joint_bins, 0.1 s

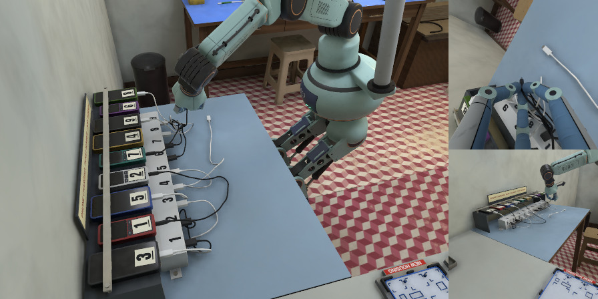R joints -33 53 47 -38 92 -56, 558 210 97, 5 -61 -79, -7 79 -61, 1, tips 0 -12 146, 8 2 146, -5 2 145. Torso joints 203. Base. Camera 655 1061 672, -18 -73 -66, -97 25 0

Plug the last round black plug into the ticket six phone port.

126 126 135 120 124 125 0 128 128 128 128 128 128 128 128 128 128 128 128 128
